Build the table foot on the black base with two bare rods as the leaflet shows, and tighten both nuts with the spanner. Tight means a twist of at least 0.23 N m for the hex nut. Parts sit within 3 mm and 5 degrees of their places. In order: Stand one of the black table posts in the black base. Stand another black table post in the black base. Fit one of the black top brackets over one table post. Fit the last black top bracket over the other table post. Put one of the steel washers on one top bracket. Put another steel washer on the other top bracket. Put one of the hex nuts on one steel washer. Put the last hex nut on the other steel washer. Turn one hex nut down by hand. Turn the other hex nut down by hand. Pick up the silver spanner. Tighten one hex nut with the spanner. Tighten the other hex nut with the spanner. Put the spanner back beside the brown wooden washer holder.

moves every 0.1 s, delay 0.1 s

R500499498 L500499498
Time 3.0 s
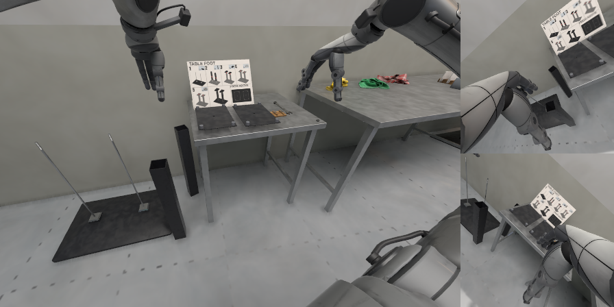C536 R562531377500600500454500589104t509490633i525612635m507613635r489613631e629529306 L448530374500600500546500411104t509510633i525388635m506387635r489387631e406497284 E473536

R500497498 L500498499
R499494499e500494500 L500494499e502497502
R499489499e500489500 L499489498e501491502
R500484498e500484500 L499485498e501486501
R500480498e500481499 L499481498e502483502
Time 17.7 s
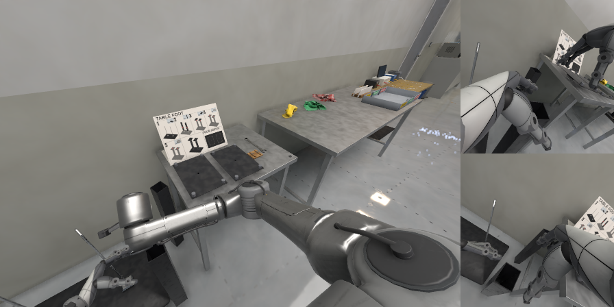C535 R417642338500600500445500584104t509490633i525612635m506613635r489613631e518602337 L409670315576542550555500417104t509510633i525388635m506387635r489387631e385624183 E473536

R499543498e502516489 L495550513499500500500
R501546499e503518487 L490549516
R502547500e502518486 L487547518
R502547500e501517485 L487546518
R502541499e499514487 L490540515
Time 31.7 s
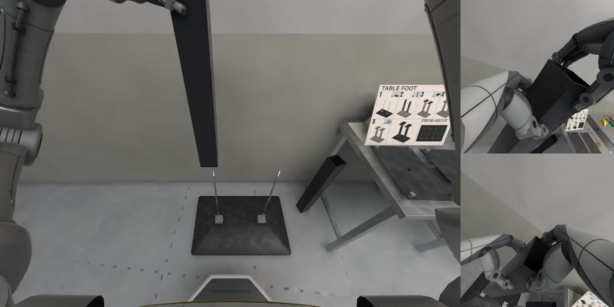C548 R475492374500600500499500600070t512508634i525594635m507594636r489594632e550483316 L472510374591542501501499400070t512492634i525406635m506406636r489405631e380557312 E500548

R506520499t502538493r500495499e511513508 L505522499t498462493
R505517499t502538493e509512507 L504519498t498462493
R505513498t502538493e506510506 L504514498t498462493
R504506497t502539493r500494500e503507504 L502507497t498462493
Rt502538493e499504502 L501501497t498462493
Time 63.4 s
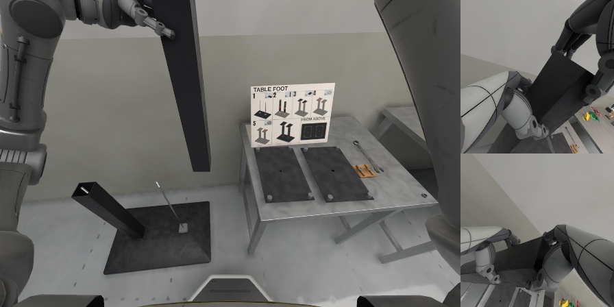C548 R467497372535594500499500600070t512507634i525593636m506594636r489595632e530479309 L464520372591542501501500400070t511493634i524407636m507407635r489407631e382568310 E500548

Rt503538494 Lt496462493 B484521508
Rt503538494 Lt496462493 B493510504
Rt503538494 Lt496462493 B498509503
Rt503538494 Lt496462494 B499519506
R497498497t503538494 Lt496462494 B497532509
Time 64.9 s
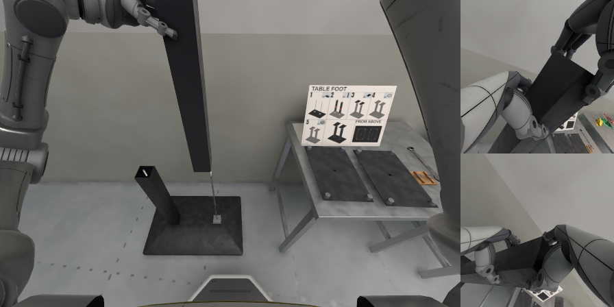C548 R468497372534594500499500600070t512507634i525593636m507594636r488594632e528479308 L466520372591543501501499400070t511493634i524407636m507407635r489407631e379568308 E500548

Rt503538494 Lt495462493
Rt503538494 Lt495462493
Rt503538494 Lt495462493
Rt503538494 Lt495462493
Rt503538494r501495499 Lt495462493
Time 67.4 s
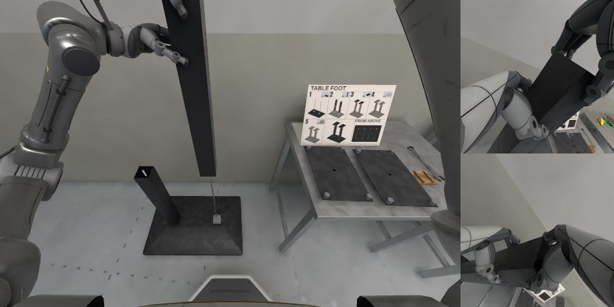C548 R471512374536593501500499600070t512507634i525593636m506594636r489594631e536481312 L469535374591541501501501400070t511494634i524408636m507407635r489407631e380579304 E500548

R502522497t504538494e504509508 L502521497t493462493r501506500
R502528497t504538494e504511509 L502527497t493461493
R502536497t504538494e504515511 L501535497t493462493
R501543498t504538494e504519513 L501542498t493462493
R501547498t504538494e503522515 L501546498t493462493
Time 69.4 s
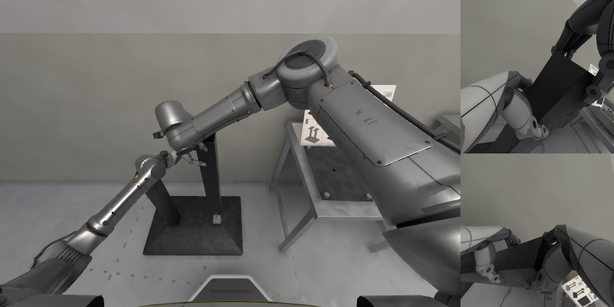C548 R473618374536593501500499600070t512507634i525593635m506594636r489594631e536531332 L470640374591541501500501400070t511494634i526408636m507407635r490407631e390624265 E500548

R501550498t504538494e491539499 L500549498t493461493e509502505
R501550498t504538494e490540497 L500549499t493461493e513502507
R502550498t504538494e490540495 L501549498t493461493e517505509
R502550498t503538494e490540493 L501548498t493461493e522509509
R502544498t503538494e490537491 L501543499t493461493e526509510
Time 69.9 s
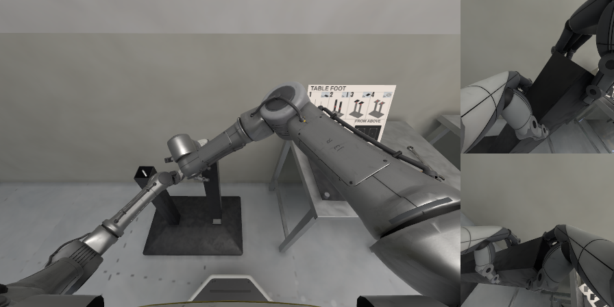C548 R473647373536593501500499600070t512507634i525593636m506594636r489594631e532551331 L470670374591540501500501400070t511494634i525408636m507407635r490407631e396627266 E500548

R501538498t503538494e491533491 L500537499t493461493e526508511
R501528498t503538494e492526492 L500527499t493461493e522506510
R501519498t503538494e494519493 L501518498t493461493e516505509
R501510498t503538494e495512495 L501508498t493461493e509502508
Rt503538494e497506498 Lt493461493e505500505
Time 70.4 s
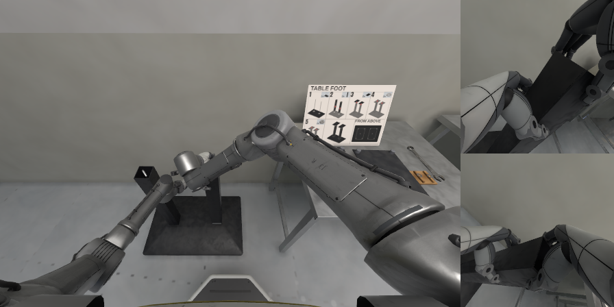C548 R473665373536593501500499600070t512508634i525593635m506594636r489594631e528566327 L471688373591541501501501400070t511494634i525408636m507407635r490407631e408631269 E500548

Rt503538494 L500496499t493461493e502499505
Rt503538494 Lt493461493e500498506
Rt503538494 L500496499500500500500t493461493
Rt503538494 Lt493461493
Rt503538494 Lt493461493
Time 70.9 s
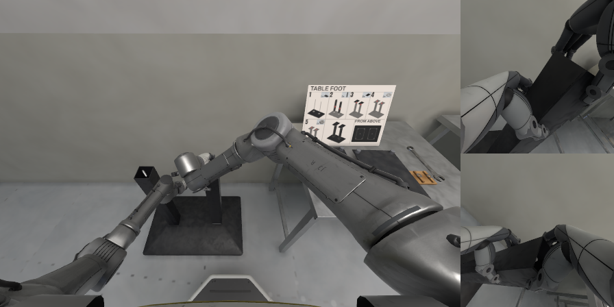C548 R473666373536593501500499600070t512508634i525593635m506594636r489594631e528568327 L470688373591541501501501400070t511494634i525408636m507407635r490407631e409631270 E500548

R500497499t503538494 L500496499t493461493
R499499499t503538494 L499497500t493461493
R499500499t503538494 L498498500t493461493i499520498
R499499499t503538494 L498498500t493461493
R500498499t503538494 L499497499t493461493
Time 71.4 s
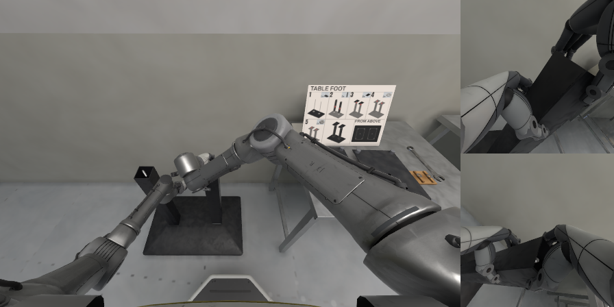C548 R472666374536593501500499600070t512508634i525593635m506594636r489594631e527569326 L470689374591541501501501400070t511494634i525408636m507407635r490407631e410631270 E500548

Rt503538494 Lt493461493
R500497498t503538494 L500496499t493461493
Rt503538494 Lt493461493
Rt503538494 Lt493461493
R501498499t503538494 L500497499t493461493
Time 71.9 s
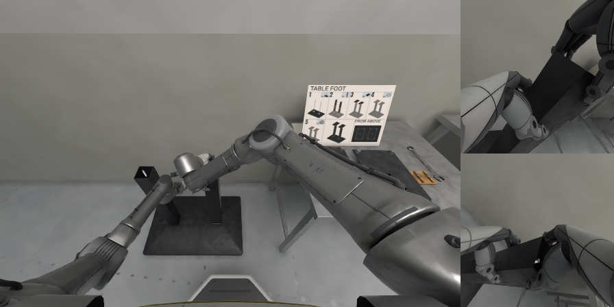C548 R472667374536593501500499600070t512508634i525593635m506594636r489594631e527569326 L470689374591541501501501400070t511494634i525408636m507407635r490407631e410631270 E500548

R501500499t503538494 L500499499t493461493
R500502498t503538494e499513497 L500501499t493461493
R500502498t503538494e503516496 L500501499t493461493
R501502498t503538494e502515496 L501501499t493461493
R501502499t503538494e500512496 L501501499t493461493
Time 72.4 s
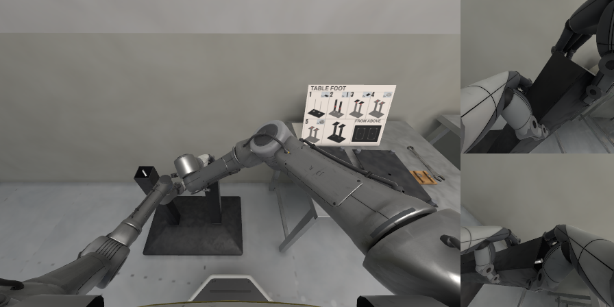C548 R472669374536593501500499600070t512508634i525593635m506594636r489594631e528573325 L469691374591541501501501400070t511494634i525408636m507407635r490407631e411631271 E500548

R501502498t503538494e500512496 L500501499t493461493
R501502498t503538494e500512496 L500501499t493461493
R501502499t503538494e499512496 L500501499t493461493
R500503498t503538494e499512495 L500501498t493461493
R500502498t503538494e499512495 L500501499t493461493
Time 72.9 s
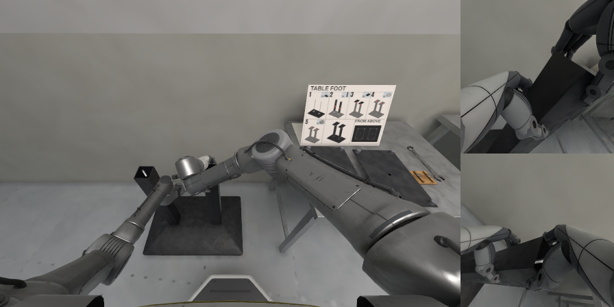C548 R472672374536593501500499600070t512507634i525593635m506594636r489594631e529579324 L469694374591541501501501400070t511494634i525408636m507407635r490407631e414631273 E500548

R501502499t503538494e499511495 L500500499t493461493
R501502499t503538494m500488497e498511495 L500501499t493461493
R500502499t503538494e497511494 L499501500t493461493
R499502499t503538494e496511494 L499501500t493461493
R499502499t503538494m500488498e496511494 L499501499t493461493
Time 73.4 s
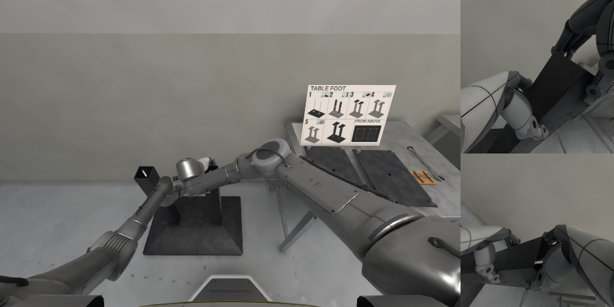C548 R472675374536593501500499600070t512507634i525593635m506594635r489594631e529584321 L469697374591541501501501400070t511494634i525408636m507407635r489407631e416631275 E500548

R500502499t503538494e497511494 L499501499t493461493
R500501499t503538494e497510494 L500500500t493461493
R501500499t503538494 L500499500t493461493
Rt503538494 Lt493461493
Rt503538494 Lt493461493
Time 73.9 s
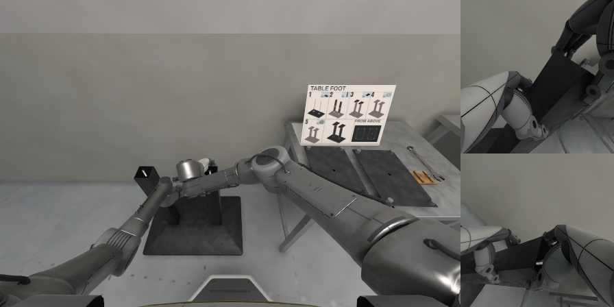C548 R471676375536593501500499600070t512507634i525593635m506594635r489594631e529589319 L469699375591540501501501400070t511494634i525408636m507407635r490407631e418630277 E500548

Rt503538494 Lt493461493
Rt503538494 Lt493461493
R501500498t503538494 L500498499t493461493
R501502498t503538494 L500500499t493461493
Rt503538494 L500501499t493461493
R501502499t503538494 Lt493461493
Rt503538494 Lt493461493
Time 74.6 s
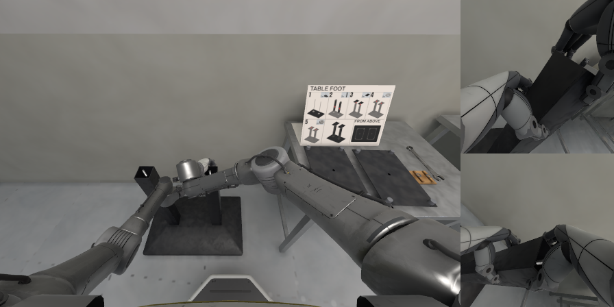C548 R471677375536593501500499600070t512508634i525593635m506594635r489594631e528589319 L469699375591540501501501400070t511494634i526408636m507407635r490407631e418630279 E500548

R501502498t503538494 Lt493461493
R500497500t503538494 L500496499t493461493
Rt503538494 Lt493461493
Rt503538494 Lt494461493
Rt503538494 Lt494461493
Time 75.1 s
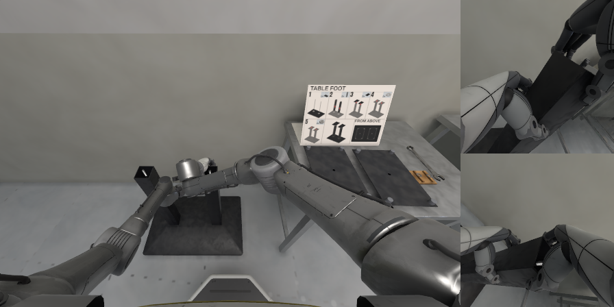C548 R471676375536593501500499600070t512507634i525593635m506594635r489594631e528589319 L469699375591541501501501400070t511494634i525408636m507407635r490407631e418630278 E500548

R501498498t503538494 Lt494461493
R501496499t503538494 L500495499t494461493
Rt503538494 Lt494461493
Rt503538494 L500495499t494461493
Rt503538494 Lt494461493
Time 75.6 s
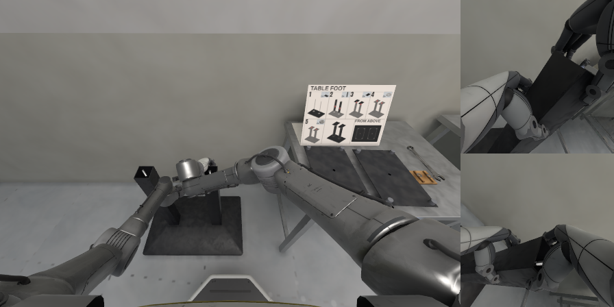C548 R471676375536593501500499600070t512507634i525593635m506594635r489594631e529589319 L469699375591541501501501400070t511494634i525408636m507407635r490407631e417630277 E500548

R501495498t503538494 L500494498t494461493
Rt503538494i498480498 Lt494461493i499520498
Rt503538494 Lt494461493
Rt503538494 Lt494461493
R501497499t503538494 Lt494461493
R501499499t501522498i499489499m500493499r500497500 L501499499t495478498i499511499m500506499r500503500
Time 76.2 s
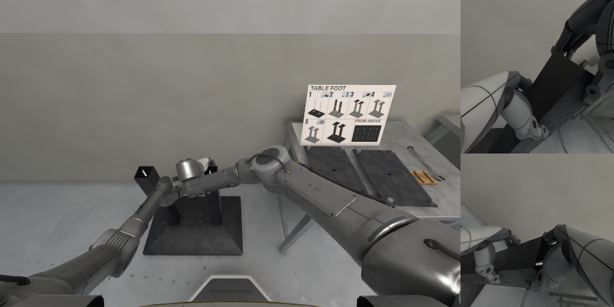C548 R471676375536593501500499600070t512507634i525593635m507594635r489594631e529589319 L469699375591541501501501400070t511494634i525408636m507407635r490407631e417631276 E500548

Rt500502500i500499500m500499500r500499500 Lt499498500i500501500m500501500r500501500
Rt500499500i500501500m500501500r500501500 Lt500501500i500499500m500499500r500499500
hold
Rt500501500i500501500m500501500r500502500 Lt500499500i500499500m500499500r500498500
Rt500501500i500501500m500501500 Lt500499500i500499500m500498500r500498500
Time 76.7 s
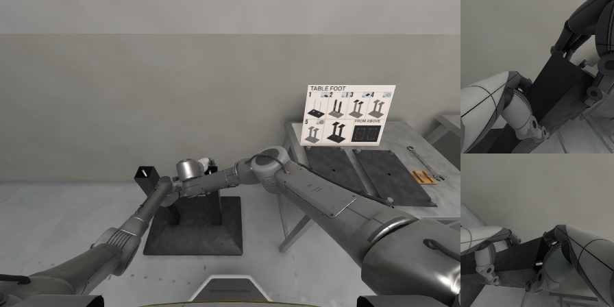C548 R471676375536593501500499600074t511504634i525595635m507595635r489595631e529589319 L469699375591540501501501400074t511497633i525406636m507406635r489406632e418630278 E500548

Rt500497500i500504500m500504500r500505500 Lt500503500i500495500m500495500r500495500
Rt499493500i500508500m500508500r500507500 Lt499506500i500492500m500492500r500492500
R501499499t498490499i500510500m500510500r500510500 Lt499508500i500490500m500491500r500490500
Rt499493500i500508500m500508500r500508500 Lt499506500i500491500m500491500r499491500
Rt500498500i500503500m500504500r500504500 Lt500502500i500496500m500496500r499496500
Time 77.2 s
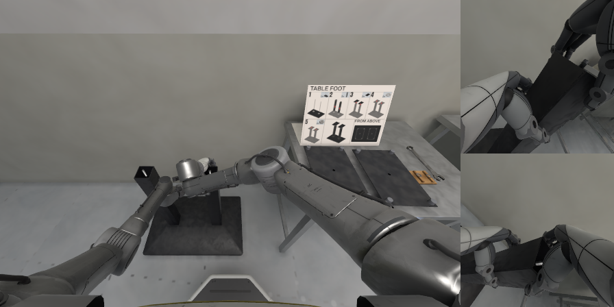C548 R471676375536593501500499600089t510498634i525603636m507603635r489604631e528589319 L469699375591541501501501400089t510503633i525397636m507398635r489397632e418630278 E500548

Rm500501500r499500500
Rm500499500r500499500 Li500501500
Lt500499500
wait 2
R501493499 L493497499
R501480498 L477495499
R501468498 L465488499
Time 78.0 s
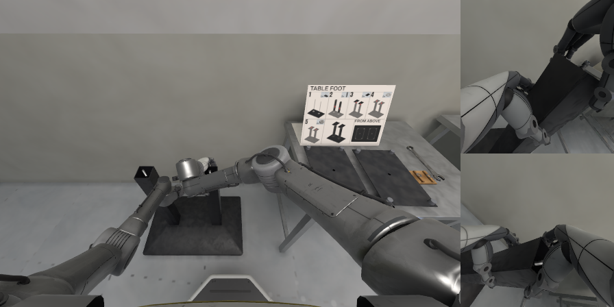C548 R471674375536593501500499600094t510496634i525606636m507606635r489607631e529588319 L466698375591541501501501400094t510504633i525394636m507394635r488393632e417630278 E500548

R502459498e511477515 L462475499
R501458499e509475514 L468463499
R501465499e506480510 L480454498
R501472499 L491448499
R502475500 L496445499e465486488
